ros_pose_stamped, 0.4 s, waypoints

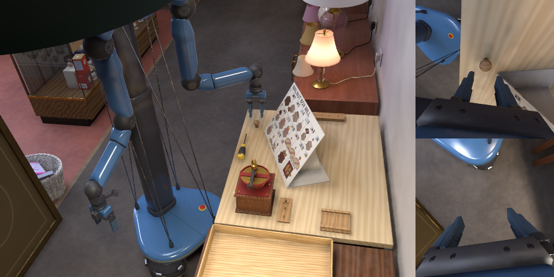R 132 -448 702, 0 0 -100, 98 22 0, 94. L 296 418 880, 15 -22 -96, 83 56 1, 46. Base. Camera 1433 -910 2111, -60 52 -61, 71 70 -10
right_pose: {position: {x: 0.1318, y: -0.4482, z: 0.7018}, orientation: {x: 0.624, y: 0.781, z: -0.001, w: 0.001}}
right_gripper: {position: 0.0940}
left_pose: {position: {x: 0.2958, y: 0.4183, z: 0.8803}, orientation: {x: 0.466, y: 0.875, z: -0.059, w: 0.120}}
left_gripper: {position: 0.0459}
base: {forward: 0.0000, left: 0.0000, turn_left: 0.000}

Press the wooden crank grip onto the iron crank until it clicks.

right_pose: {position: {x: 0.1318, y: -0.4485, z: 0.7015}, orientation: {x: 0.624, y: 0.781, z: -0.001, w: 0.001}}
left_pose: {position: {x: 0.2959, y: 0.4183, z: 0.8719}, orientation: {x: 0.466, y: 0.875, z: -0.059, w: 0.117}}
base: {forward: 0.0002, left: 0.0001, turn_left: 0.000}
